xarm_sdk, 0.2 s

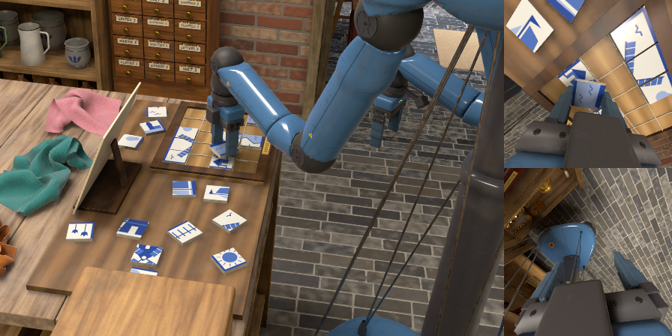R 220 -230 62, 0 0 -100, 0 -100 0, 94. L 507 86 65, 0 0 -100, 93 -36 0, 54. Base. Camera -351 1268 983, 45 -69 -56, -82 -57 5
right.set_servo_cartesian([219.8, -230.4, 61.5, 179.9, 0.0, 0.1])
right.set_gripper_position(850)
left.set_servo_cartesian([506.9, 85.7, 65.4, -179.8, -0.2, 69.1])
left.set_gripper_position(486)
base.move(0.0, 0.0, 0.0)

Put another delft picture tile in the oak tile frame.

right.set_servo_cartesian([219.8, -230.5, 61.5, 180.0, 0.0, 0.1])
left.set_servo_cartesian([512.9, 18.9, 66.1, -180.2, 0.1, 89.6])
left.set_gripper_position(396)
base.move(0.0, -0.1, 0.0)
